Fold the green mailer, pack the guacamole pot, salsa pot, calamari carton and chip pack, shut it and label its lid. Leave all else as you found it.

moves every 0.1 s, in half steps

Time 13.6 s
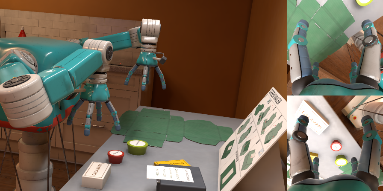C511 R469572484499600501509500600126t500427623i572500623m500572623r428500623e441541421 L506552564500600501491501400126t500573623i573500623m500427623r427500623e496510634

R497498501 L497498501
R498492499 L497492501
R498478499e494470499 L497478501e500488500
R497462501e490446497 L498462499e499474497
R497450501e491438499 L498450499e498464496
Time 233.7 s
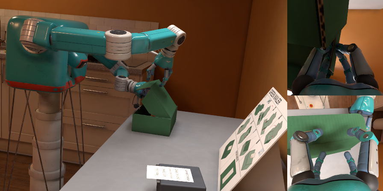C511 R519554606476590536586502552070t500458623i541500623m500541623r459500623e479515538 L526576634588510454525572564002t500509623i507500623m500493623r490500621e469561729

R498532499 Lt502491495i478495483m504524482r506496497
R498522499499500497500 Lt502491495i478495483m504524482r506496497
R498510499499500497500 Lt502491495i478495483m504524482r506496497
R497504501 Lt502491495i478495483m504524482r506496497
Lt502491496i478495484m504524482r506496498
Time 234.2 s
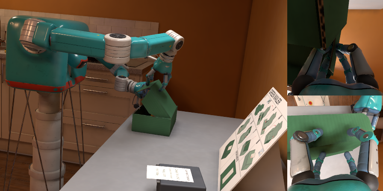C511 R519559606477591536585501552070t500458623i541500623m500541623r459500623e479518537 L526576634588510454525572564002t500509623i507500623m500493623r490500621e469561729

Lt502491496i478495484m504524482r506496498
Lt502491496i478495484m504524482r506496498
Lt501495498i487498492m502514492r503498499
L502496501t500500499i499500499m500501499r500500499
Rr499500500 Lt500501500i501500500m500499500r498500500
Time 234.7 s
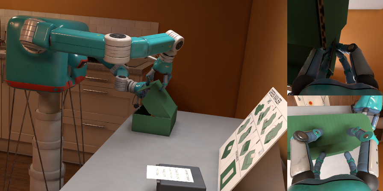C511 R519559606477591536585501552070t500458623i541500623m500541623r459500623e479518537 L526576634588510454525572564004t500510623i508500623m500492624r490500621e469561729

Lt500503500i502500500m500498500r497500500
Rt500500501 L493498500500498500500t500504500i503500499m500497499r495500500
L477500503500494500500t500508500i509500499m500491499r492500501
L460502504500492500500t500512500i514500499m500486499r489500501
L447500508t500509500m500488500r493500502
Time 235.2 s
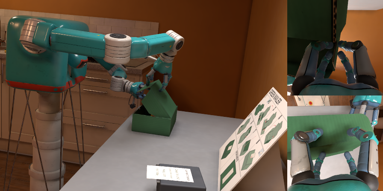C511 R519559606477591536585501552070t500458624i541500623m500541623r458500623e479518537 L520576635590510458522572565024t500520623i518500622m500482623r481500622e467563729

L442500512t500505500i507500501m500493500
L443498513t500501500e479512515
Rt500500499 L455498524
L474494547
L495490571m500501500
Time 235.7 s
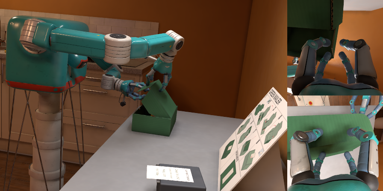C511 R519559606477591536585501552070t500458623i541500623m500541623r458500623e479519537 L509576643590510458522572565031t500522623i522500623m500478623r479500623e460565736

L518490587e474442578
Rr501500500 L536490584e481434570
Rt500501500 L550492560502500501500
L566496534504500509500
L585498509507500520500
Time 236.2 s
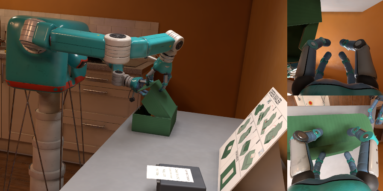C511 R519559606478591536585501552070t500458623i541500623m500541623r458500623e479518537 L523575660589516458519572567030t500522623i522500623m500479623r479500623e457550750

L585500495509500531500e561440480
L565498492509500540500e561426480
Rt500501501 L537492492510500546500e554414483
L512486491512502554500
Rr501500501 L500484488512502558500
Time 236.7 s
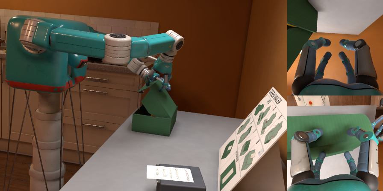C511 R519559606477591536585501552070t500458624i541500623m500541623r458500623e479518537 L535574657574555461490567573030t500522623i522500623m500479623r479500623e473529745

L497484486508502556500e539398470
L496486484506502557500e535410460
L495486481502504559500
Rt500501499 L491492476496506558500
Rr501500500 L483500474490504559500
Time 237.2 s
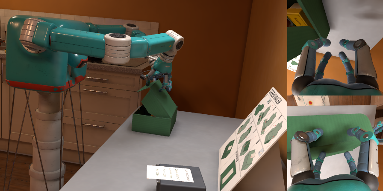C511 R519559606478591536585501552070t500459623i541500623m500541623r458500624e479518537 L533573652534585459460552575030t500522623i522500623m500479623r479500623e481508736

L473508467486506559500
Rr501500499 L462516463484508558500
L454524461482508557500
L461518467485506545500
Rt500500501 L481506484492502521500
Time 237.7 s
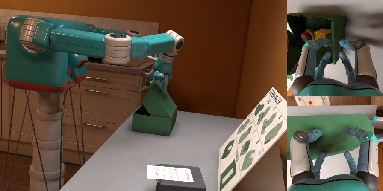C511 R519559606477591536585501552070t500459623i541500623m500541623r459500623e479518537 L524578643490584447442539572030t500522623i522500623m500479623r479500623e486518728

Rt500500501
Rt500500501 L497498501500500500500
Rt500500499r500500501
Rt500500499 L499506502t500505500i506500500m500494501r494500500
L500518500500502500500
Rr499500500 L500526500i505500500r494500500
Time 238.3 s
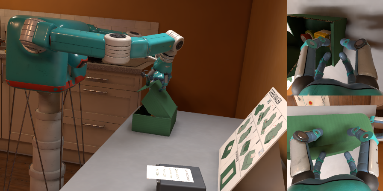C511 R519559606478591536585501552070t500458623i541500623m500541623r459500623e479518537 L524580643489584446442539572037t500526623i525500623m500475623r475500623e486520727

L500528500500502500500t500502500m500497500
L500520500
hold
hold
hold
L499500502
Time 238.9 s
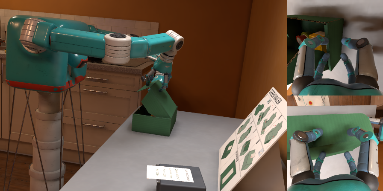C511 R519559606477591536585501552070t500458623i541500623m500541623r459500623e479518537 L524584643489584447443539573041t500528623i528500623m500472623r472500623e486523726

Rt500501501 L499504502
Rr499500500 L498508499
L498510499
L498510499
L497508501
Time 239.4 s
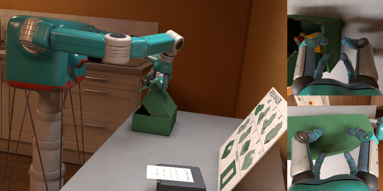C511 R519559606477591536585501552070t500459624i541500623m500541623r458500623e479518537 L524587643489584446443539572041t500528623i528500623m500473623r472500623e486524726

L497508501502502501500
L497508501
hold
Rt500500499
hold
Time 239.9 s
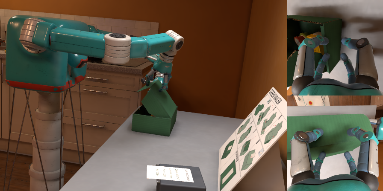C511 R518559606478591536585501552070t500459623i541500623m500541623r458500623e479518537 L524587643488583446444539573042t500528623i528500623m500472623r472500623e486524726

R502498501499502497500 L497510501m500500501
R502500504500502493500
R501502503498500485500
R496506502495500476500t500501500 L496510500
R492508502493502465500
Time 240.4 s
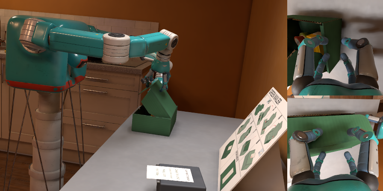C511 R518560607491594533585490551071t500458623i541500623m500541623r458500623e478518534 L524587643489583446444539573041t500528623i529500623m500473623r472500623e486525726

R486514503490502454500r501500500
R485518502490500447500 Li498500501m500499502
R485524502489498444500t500501501
R479530504487500443500e492498479
R476536505489500444500 Li498500500
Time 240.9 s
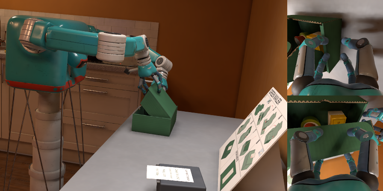C511 R515566608540589523570455555070t500459623i541500623m500541623r458500623e475517525 L524587643489583446443539572041t500528623i528500624m500473623r472500623e486525726

R475538506490500450500 L497512498
R478540506492500458500 Lm500499501
R482540503493500465500
R485538502494500471500
R489534503496502479500
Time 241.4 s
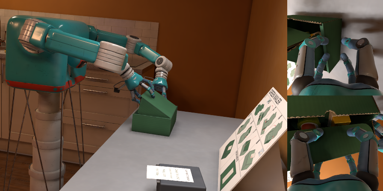C511 R509576609568571518550436559070t500458624i541500623m500541623r457500623e475525527 L524587643489583446444540572041t500528623i528500624m500472623r472500623e486525726

R492524502499502490500r502500500 Li499500499
R496514500502500508500r503500500
R496506500505500531500
R497502498509500547500t500501499r504500500e499478490 Li501500500
R498500499511500556500r505500500 Lm500498501
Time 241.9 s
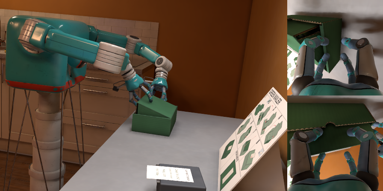C511 R507579609551584521564447556071t500457623i541500623m500541623r456500623e474526526 L524587643489583446444540572041t500528623i527500623m500472623r472500623e486525726

R498500499510500553500
R496504500511500548500r505500500
R495506501510500546500
R495510501509500540500r505500500
R495512501508500530500 Lm500498502
